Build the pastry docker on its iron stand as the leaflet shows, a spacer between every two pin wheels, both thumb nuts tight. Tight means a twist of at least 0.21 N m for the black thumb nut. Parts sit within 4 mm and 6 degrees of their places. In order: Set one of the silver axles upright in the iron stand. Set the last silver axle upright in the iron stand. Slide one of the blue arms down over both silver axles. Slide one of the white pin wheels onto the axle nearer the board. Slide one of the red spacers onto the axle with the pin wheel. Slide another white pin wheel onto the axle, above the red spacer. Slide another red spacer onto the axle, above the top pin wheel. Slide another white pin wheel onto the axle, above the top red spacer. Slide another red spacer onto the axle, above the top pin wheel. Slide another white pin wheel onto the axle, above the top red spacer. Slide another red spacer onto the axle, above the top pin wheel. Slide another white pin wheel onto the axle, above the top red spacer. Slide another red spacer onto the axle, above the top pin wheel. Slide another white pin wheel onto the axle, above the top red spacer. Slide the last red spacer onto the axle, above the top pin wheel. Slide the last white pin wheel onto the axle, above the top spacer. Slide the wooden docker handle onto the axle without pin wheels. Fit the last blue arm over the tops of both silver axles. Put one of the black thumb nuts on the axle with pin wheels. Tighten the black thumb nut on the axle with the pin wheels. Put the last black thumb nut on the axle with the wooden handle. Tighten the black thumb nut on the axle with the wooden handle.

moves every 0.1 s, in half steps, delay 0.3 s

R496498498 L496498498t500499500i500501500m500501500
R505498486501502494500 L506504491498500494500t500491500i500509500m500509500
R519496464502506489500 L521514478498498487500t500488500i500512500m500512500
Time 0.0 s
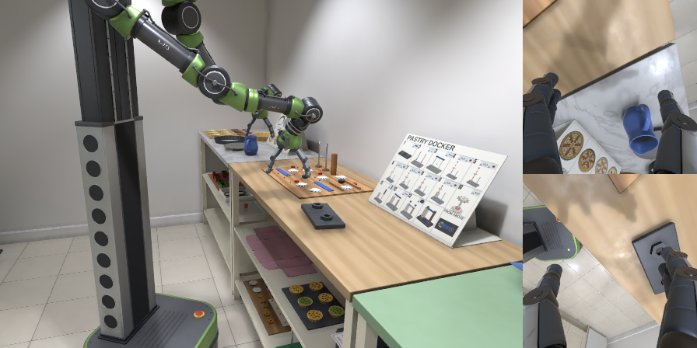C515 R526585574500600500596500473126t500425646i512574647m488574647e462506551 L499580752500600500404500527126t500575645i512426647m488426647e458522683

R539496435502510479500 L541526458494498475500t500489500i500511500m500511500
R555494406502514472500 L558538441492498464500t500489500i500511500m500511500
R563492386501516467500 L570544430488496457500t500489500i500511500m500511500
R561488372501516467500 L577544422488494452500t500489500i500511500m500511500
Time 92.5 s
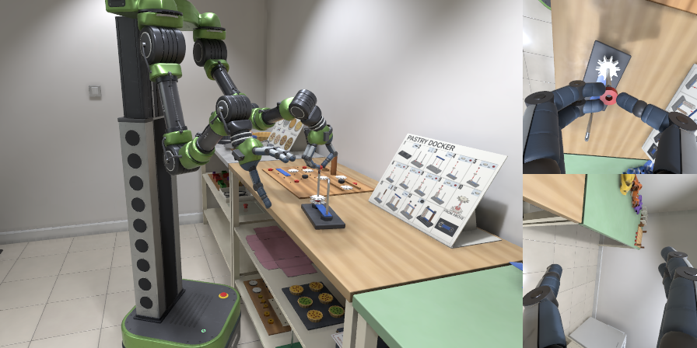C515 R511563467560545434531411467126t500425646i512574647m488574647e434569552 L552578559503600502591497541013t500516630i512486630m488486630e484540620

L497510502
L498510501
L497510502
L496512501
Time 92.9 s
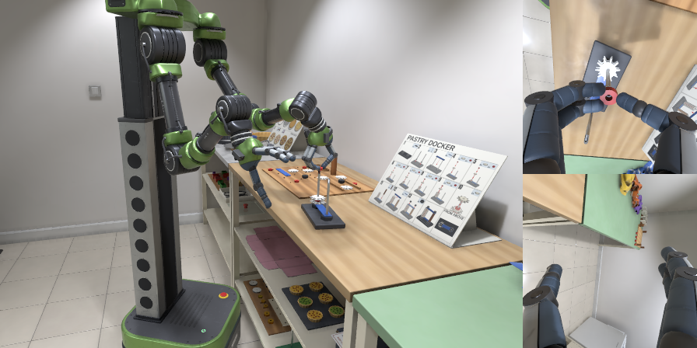C515 R511563467560545434531411467126t500425646i512574647m488574647e434569552 L552580559503600502591497541013t500516629i512486630m488486630e484541620

L494512502
L496512501
L497512502
L497512502
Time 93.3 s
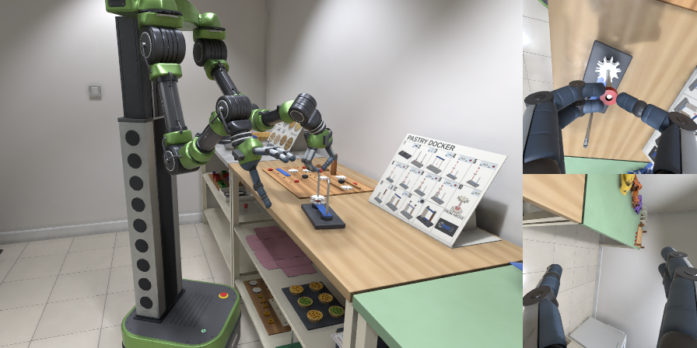C515 R511563467560545434531411467126t500425646i512574647m488574647e434569552 L552582559503600502591497541013t500516629i512486630m488486630e484541620

hold
hold
L500500503
hold
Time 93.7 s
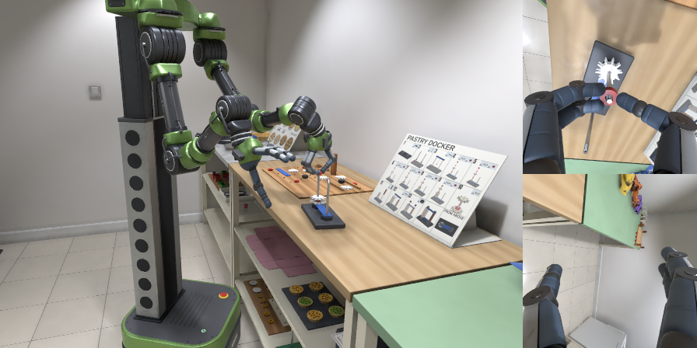C515 R511563467560545434531411467126t500425646i512574647m488574647e434569552 L552584559503600502591497541013t500516629i512486630m488486630e484541621

Lt500497498i500501500
hold
L500510503496500505500
L501528504494500512500
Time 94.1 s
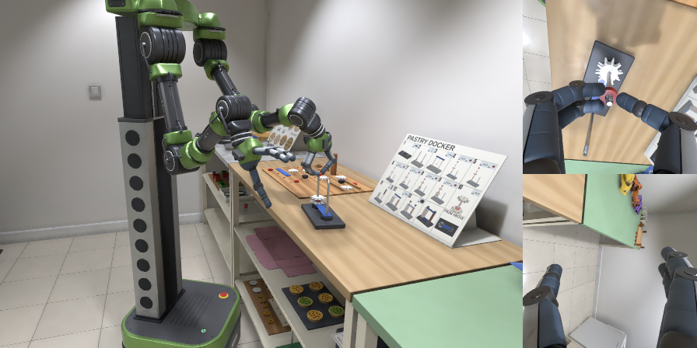C515 R511563467560545434531411467126t500425646i512574647m488574647e434569552 L552585559503600502591497541012t500516629i512486630m488486630e484541621

L502552506492500516500
L502572506
L501578504
L500572503
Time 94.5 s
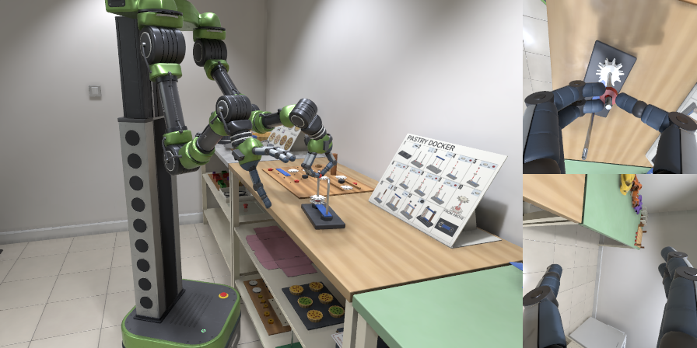C515 R511563467560545434531411467126t500425646i512574647m488574647e434569552 L552588559498600499591502541012t500515628i512486630m488486631e485541621

L497554502
L497532502
L498514504500500500500
hold
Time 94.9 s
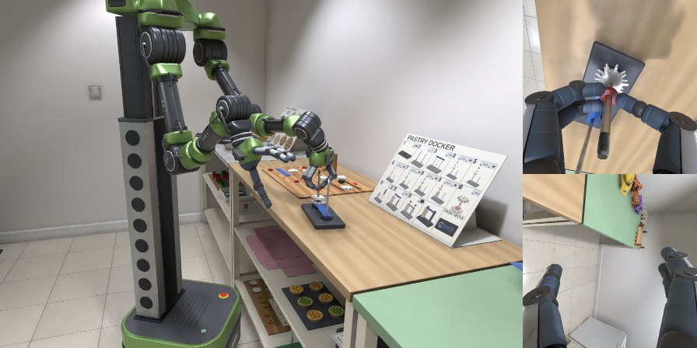C515 R511563467560545434531411467126t500425646i512574647m488574647e434569552 L552601559496600498591505541012t500515628i512486630m488486631e486541622

L500500503
hold
hold
L498496501t500499500
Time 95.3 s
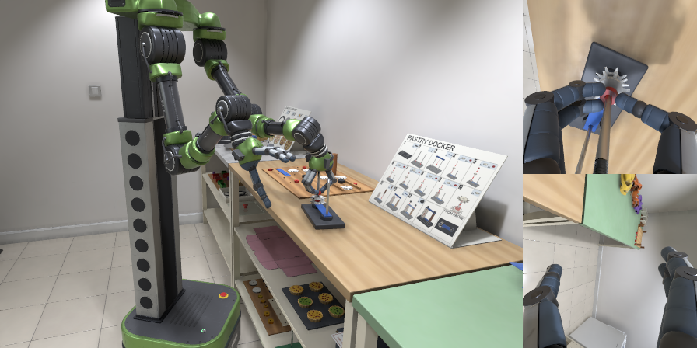C515 R511563467560545434531411467126t500425646i512574647m488574647e434569552 L552602559495600498591505541012t500515628i512486630m488486631e486541622

L498492501m500501500
L498470501t500501500i500499500m500499500
L500444503t500502500i500498500m500498500
L498410504t500504500i500496500m500496500
L499388506t500507500i500492500m500492500
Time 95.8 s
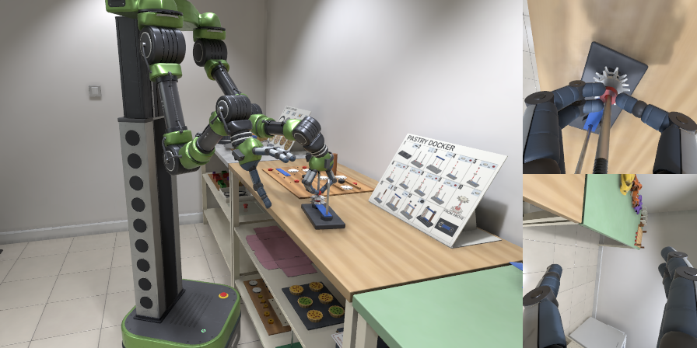C515 R511563467560545434531411467126t500425646i512574647m488574647e434569552 L552601559495600498591505541013t500516629i512486631m488486631e486541622

L501374512500498500500t500515500i500485500m500485500
L506378525500496500500t500513501i500486500m500486500
L520416559500488500500
L535462596500480500500
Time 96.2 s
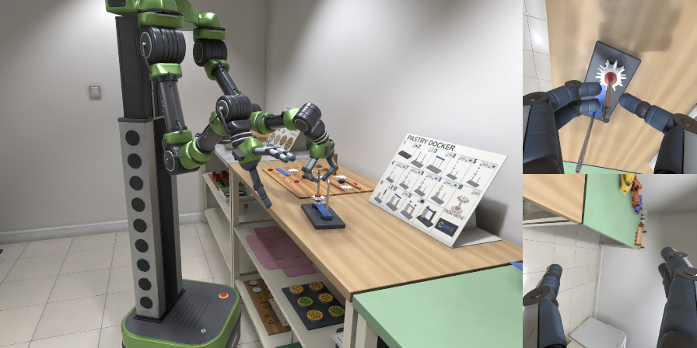C515 R511563467560545434531411467126t500425646i512574647m488574647e434569552 L553583560496600498591505542035t500527629i512475631m488474631e486541621

L546504625503474500500
L550522639503472500500t500501500
L552530640503470500500
L552534640502470499500
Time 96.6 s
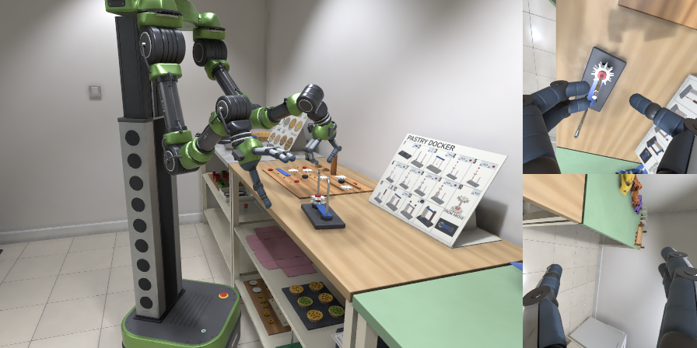C515 R511563467560545435531411467126t500425646i512574647m488574647e434569552 L557576571496600497587505549047t500532630i512468631m488468631e488543626

L550534639502470499500
L550534639503470498500
L552532640503470498500
L552532640503470498500
